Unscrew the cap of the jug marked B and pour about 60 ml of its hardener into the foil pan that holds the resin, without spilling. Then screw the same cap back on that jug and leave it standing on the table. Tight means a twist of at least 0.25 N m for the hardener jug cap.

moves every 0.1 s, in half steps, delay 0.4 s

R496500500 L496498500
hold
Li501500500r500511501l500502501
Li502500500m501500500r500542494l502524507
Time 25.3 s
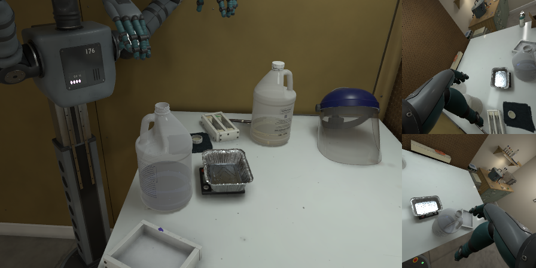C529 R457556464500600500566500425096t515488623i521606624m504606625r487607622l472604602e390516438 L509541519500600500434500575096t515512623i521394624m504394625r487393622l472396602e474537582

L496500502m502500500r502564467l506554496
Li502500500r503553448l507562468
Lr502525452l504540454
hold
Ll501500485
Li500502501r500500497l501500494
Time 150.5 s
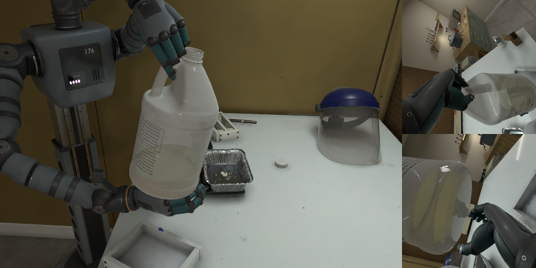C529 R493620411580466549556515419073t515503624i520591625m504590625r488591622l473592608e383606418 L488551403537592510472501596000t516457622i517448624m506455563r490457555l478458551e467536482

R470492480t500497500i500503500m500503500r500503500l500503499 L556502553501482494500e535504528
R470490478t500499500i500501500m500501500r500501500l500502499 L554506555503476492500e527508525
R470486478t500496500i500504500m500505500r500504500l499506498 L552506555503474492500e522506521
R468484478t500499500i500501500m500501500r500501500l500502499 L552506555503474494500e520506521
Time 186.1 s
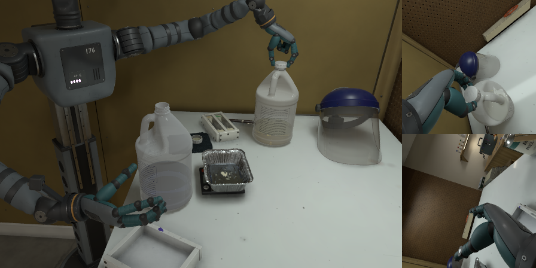C529 R471609391580466549556515419096t515487623i521606624m504606625r487607622l472604602e365593410 L570586535499600500403499525034t514477624i524427625m506429624r490460558l479460553e494566572

Li498513497
L494500501500514500500t502477494i499514497m500511497r500499499
L496500502500550502500t503473492i499516496m500513496
L496500502500566500500t502472491i499517496
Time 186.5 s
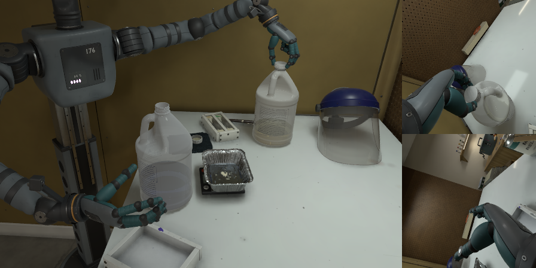C529 R471609391580466549556515419096t515487623i521606624m504606625r487607622l472604602e365593409 L570586535500600500413500550035t515477624i524427625m506428625r490458556l478459551e494565572

L496500502500540498500i498517496
hold
L496498502500502500500
hold
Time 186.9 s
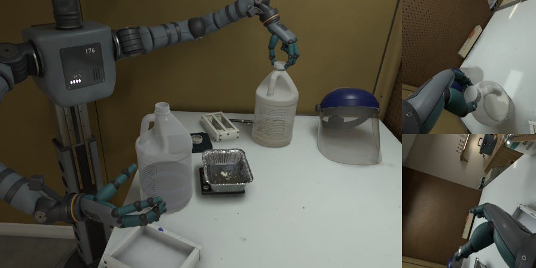C529 R471609391580466549556515419096t515487623i521606624m504606625r487607622l472604602e365593409 L570586535499600500423499564034t515477624i524427625m506428625r490457556l478458551e496564570

Lt501473492i498516496m500512496
L496498500
L496498498
L497496496t500484496i499509498m500507498
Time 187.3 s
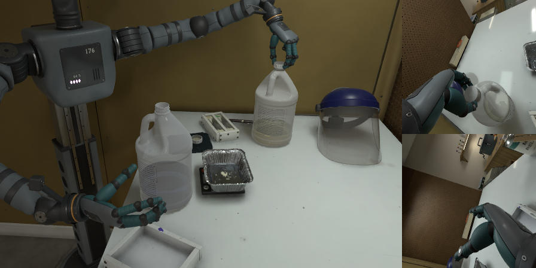C529 R471609391580466549556515419096t515487623i521606624m504606625r487607622l472604602e365593410 L570586535500600500436500577034t516477624i524427625m506429625r490457556l478458551e497563567

Lt500497500i500502500m500501500
L496496498500500500500t500501500i500499500m500499500
Lt500501500i500498500m500498500
Lt500501500i500497500m500498500
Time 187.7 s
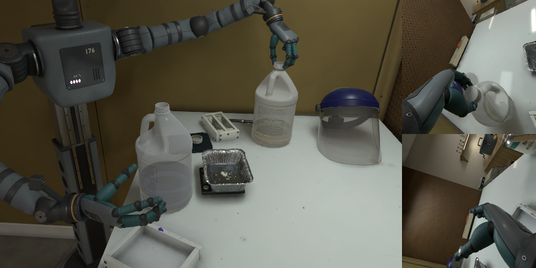C529 R471609392580466549556515419096t515487623i521606624m504606625r487607622l472604602e365593410 L570586535500600500436500577034t515477624i524427625m506429625r490457556l478458551e497563567

Lt500501500i500497500m500497500
Lt500507499i500493500m500493500r500501502l500501502
Lt500509499m500493500r500501503l501502503
Lt500507500i500496500r500502507l501502505
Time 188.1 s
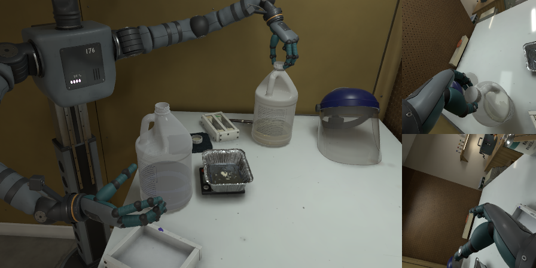C529 R471609391580466549556515419096t515487623i521606624m504606625r487607622l472604602e365593410 L570586535499600500436500577039t515480624i524426625m506427625r490457556l478458551e497563567

Lt500503500r500500505l500501503
L496500500500486500500t500500501r500501503
L496500502500452500500t500499500r500500502l500500502
L494500501502424500500r500500502
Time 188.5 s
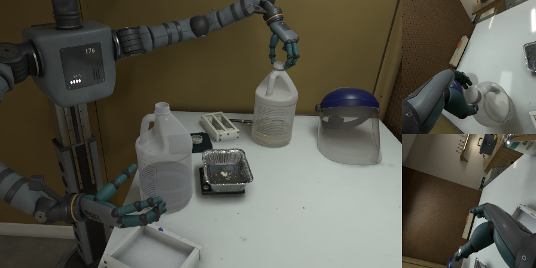C529 R471609391580466549556515419096t515487623i521606624m504606625r487607622l472604602e365593410 L570586535499600500436500577053t515487624i524419625m506420625r490458558l478460553e498563567

L494498499500414500500r500500502
L496498500500412500500r500500502l500500502
L498498500500412500500
L498498500500412500500r500500502
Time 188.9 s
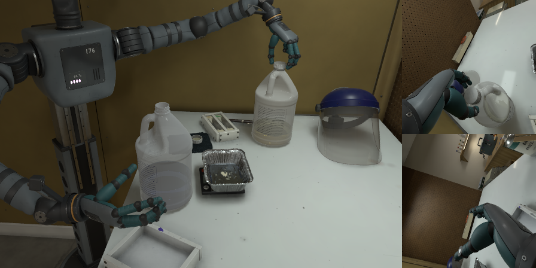C529 R471609391580466549556515419096t515487623i521606624m504606625r487607622l472604602e365593410 L570586535499600500424499565055t515489624i524419625m506419625r490459562l478460556e496564570

L496498500500412500500l501500501
L496498500500412500500e527476447
L496498500500412500500
L496496502500428498500
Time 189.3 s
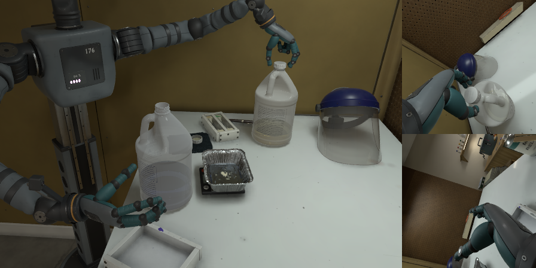C529 R471609391580466549556515419096t515487623i521606624m504606625r487607622l472604602e365593410 L570586535499600500400499496054t515488624i524419625m506419625r490459565l478460559e496565569

L496500500500462500500
hold
hold
Lt500495500i500504500m500504500
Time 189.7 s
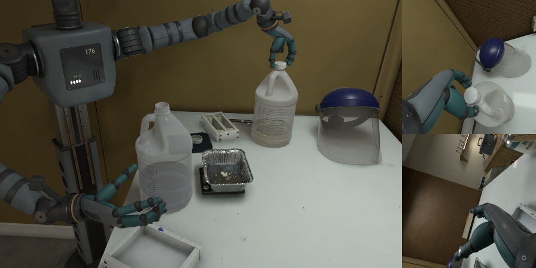C529 R471609391580466549556515419096t515487623i521606624m504606625r487607622l472604602e365594409 L570586535500600499424500435054t515488624i524419625m506419625r490459566l479461559e501560558

Lt500490500i500510500m500510500
Lt500488500i500512500m500511500
Lt500489500i500512500m500511500
Lt500498500i500501500m500501500
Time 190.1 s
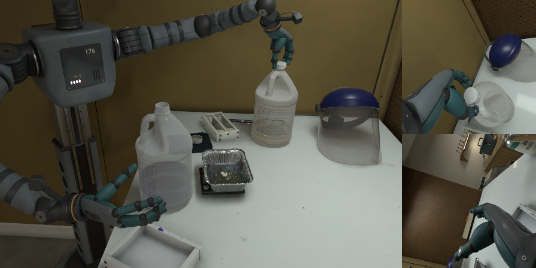C529 R471609391580466549556515419096t515487623i521606624m504606625r487607622l472604602e365594409 L570586535500600499431499428054t515488624i524419625m506419625r490459566l479461559e502560557

Lt502482496i499507498m500507497r500500498l500500499
Lt503466489i498514496m499514494r500500497l500500497
Lt504460484i498518494m499518492
Li498518494r500500497
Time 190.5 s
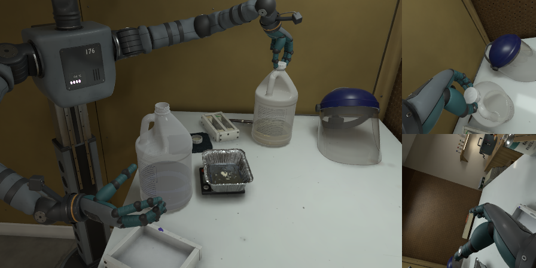C529 R471609391580466549556515419096t515487623i521606624m504606625r487607622l472604602e365594409 L570586535500600499431499428037t515480625i524429626m506428626r490459566l479461559e502560557

Lt504460483i497522493m500521492r500500497l501499498
Lt504460484l501499498
Lr500500497l500499498
hold
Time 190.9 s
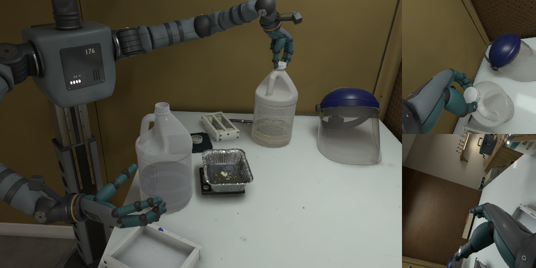C529 R471609391580466549556515419096t515487623i521606624m504606625r487607622l472604602e365594409 L570586534500600499430499428034t515478624i524429625m505429625r490459564l479460557e502560557

L496502502t504459483r499500497l500500498
L496510502
L496520502
L496528502r500499498l500499498
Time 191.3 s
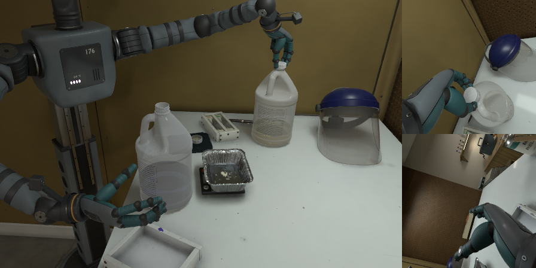C529 R471609391580466549556515419096t515487623i521606624m504606625r487607622l472604602e365594409 L570586534500600499430499428033t515478624i524430625m505429625r490459560l479459554e502560557

L498534504502504502500
L498534504502518504500
L497534506502532504500
L497534508502536504500r500498499
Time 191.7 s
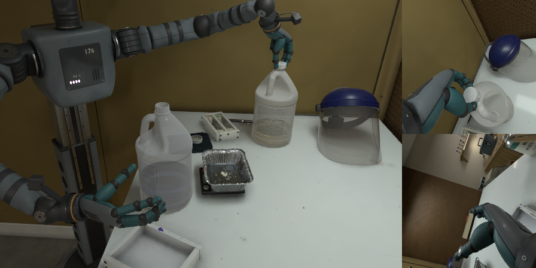C529 R470609391580466549556515419096t515487623i521606624m504606625r487607622l472604602e365593409 L570587534501600499430500428033t515478624i524430625m505429624r490459558l479459553e502561557

L497534510501536506500
L497534510503536506500
L497534510503536506500
L497536512501536506500
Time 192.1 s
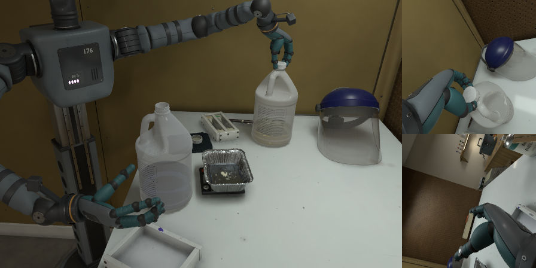C529 R470609391580466549556515419096t515487623i521606624m504606625r487607622l472604602e366594410 L570587534503600499420502440033t515477624i524429625m505429624r490459556l478458551e500563562

L499536512502536504500
L498536514503536504500
L498536514503536506500
L500536514503536506500
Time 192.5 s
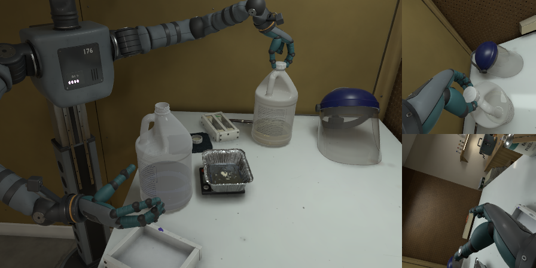C529 R470609391580466549556515419096t515487623i521606624m504606625r487607622l472604602e366594410 L570587534502600499408502461033t515477624i524429625m505429624r490457556l478458551e498564566

L500536514503536504500
L500536514503536504500
L502536514503534504500
L503536512503534504500
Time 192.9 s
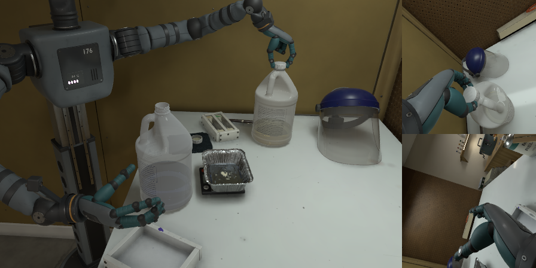C529 R470609391580466549556515419096t515487623i521606624m504606625r487607622l472604602e366594409 L570587534502600498401502488033t516477624i524429625m505429624r490457556l478458551e495566571

L503536512503536504500
L505536513503536504500
L505536511506536503500
L503536510506536503500
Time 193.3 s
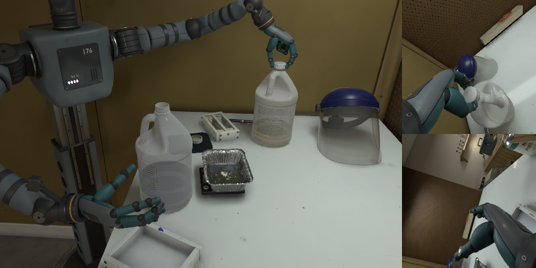C529 R470609391580466549556515419096t515487623i521606624m504606625r487607622l472604602e366594409 L570587535502600498401502516033t517478624i524429625m505430624r490457556l478458551e494567573

L503534508504536502500
L503534508504538502500t498460484m501518494
L503534506506538503500
L503534506506538503500
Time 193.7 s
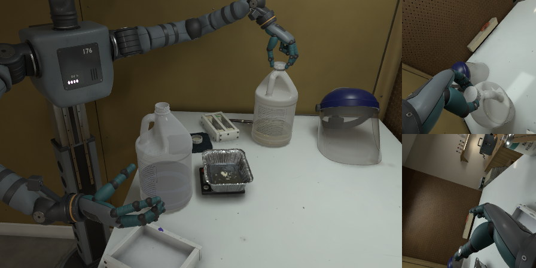C529 R470609391580466549557515419096t515487623i521606624m504606625r487607622l472604602e366594409 L570587535501600498411502545033t522478624i523429625m505431623r490457556l478458551e494566572

L502534504506532503500
L500534504506518503500
R504500502
L499532506504504502500
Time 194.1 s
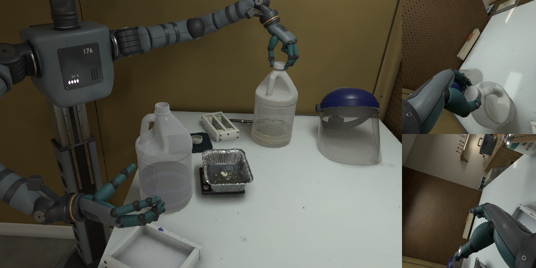C529 R470609391580466549556515419096t515487623i521606624m504606625r487607622l472604602e366594409 L571587535501600498426502567031t528478623i523429625m505433623r490457556l478458551e497565568

hold
hold
L499534506506510503500
R502500502 L499534506506518503500
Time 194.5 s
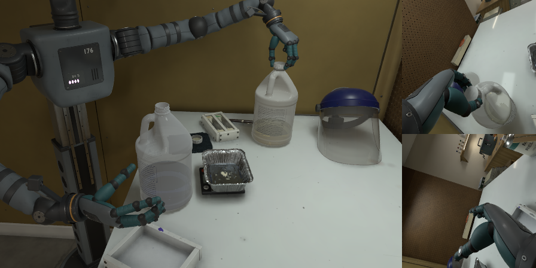C529 R470609391580466549556515419096t515487623i521606624m504606625r487607622l472604602e366594409 L571587535501600498433502574031t530478623i522430625m505434623r490457556l478458551e498564567

L499532506506522503500
L499532506506520503500
L497532506506514503500
hold
